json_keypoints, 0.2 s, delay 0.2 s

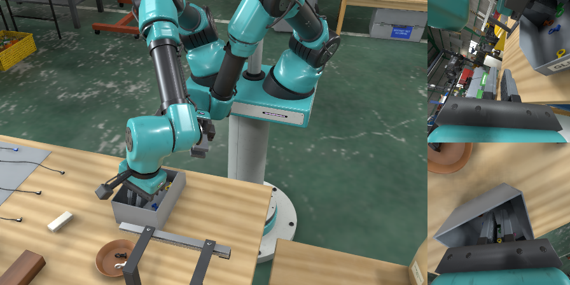R 755 -86 47, 5 -22 -97, -22 -95 21, 11. L 597 5 94, 90 43 -7, 8 -32 -95, 12. Camera 1268 272 693, -74 -25 -62, -32 95 -1
{"right": {"points": [748.7, -59.7, 164.0, 758.3, -71.6, 44.0, 751.4, -101.1, 50.3]}, "left": {"points": [488.8, -46.7, 102.8, 597.7, 0.2, 78.7, 595.3, 10.5, 109.2]}}

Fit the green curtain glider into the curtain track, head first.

{"right": {"points": [750.6, -34.0, 229.7, 763.0, -56.8, 112.1, 751.7, -72.9, 115.7]}, "left": {"points": [532.7, -40.5, 125.6, 635.3, 17.5, 98.0, 632.8, 27.5, 128.4]}}
